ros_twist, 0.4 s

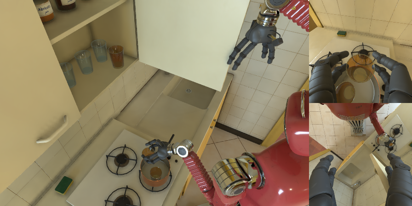R 321 62 1778, 0 0 -100, 0 100 0, 126, tips 18 -74 147, 18 74 147, -18 74 147, -18 -74 147. L 372 465 1209, 43 73 -54, 86 -51 0, 56, tips 18 36 146, 18 -36 146, -18 -38 147, -18 39 147. Camera -200 576 2232, 66 -18 -73, -27 -96 0

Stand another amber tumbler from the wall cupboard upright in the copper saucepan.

right_twist: {linear: {x: 0.000, y: 0.000, z: 0.000}, angular: {x: 0.00, y: 0.00, z: 0.00}}
right_gripper: {position: 0.126}
right_thumb: {thumb_x: 0.000, thumb_y: 0.000, thumb_z: 0.000}
right_index: {index_x: 0.000, index_y: 0.000, index_z: 0.000}
right_middle: {middle_x: 0.000, middle_y: 0.000, middle_z: 0.000}
right_ring: {ring_x: 0.000, ring_y: 0.000, ring_z: 0.000}
left_twist: {linear: {x: 0.003, y: 0.003, z: -0.044}, angular: {x: 0.00, y: 0.00, z: -0.09}}
left_gripper: {position: 0.056}
left_thumb: {thumb_x: 0.000, thumb_y: 0.000, thumb_z: 0.000}
left_index: {index_x: 0.000, index_y: 0.000, index_z: 0.000}
left_middle: {middle_x: 0.000, middle_y: 0.000, middle_z: 0.000}
left_ring: {ring_x: 0.000, ring_y: -0.003, ring_z: -0.003}
